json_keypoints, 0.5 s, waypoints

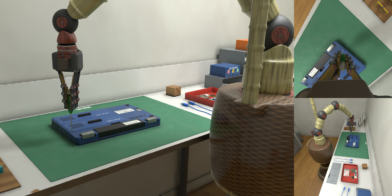R 466 519 135, 0 -1 -100, 75 66 -1, 13. Base. Camera -498 965 448, 74 -61 -27, -63 -78 2
{"arm": {"points": [466.7, 520.7, 254.5, 453.9, 508.6, 134.7, 478.8, 530.3, 134.4]}, "base": [0.0, 0.0, 0.000]}

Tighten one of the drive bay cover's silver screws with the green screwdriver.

{"arm": {"points": [468.6, 519.5, 267.4, 461.2, 511.1, 147.4, 476.0, 526.3, 147.3]}, "base": [0.2, 0.1, 0.000]}
